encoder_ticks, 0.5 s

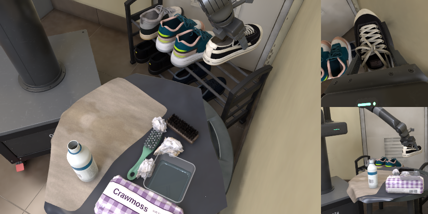R joints -98 91 -53 78 -56 -52 -112, 302 702 554, -5 55 -83, 95 28 13, 80. Camera 892 230 1151, -55 19 -81, 32 95 1
934,3082,1440,2935,1416,1459,770,80

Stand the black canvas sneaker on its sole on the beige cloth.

887,3036,1459,3090,1495,1517,797,70
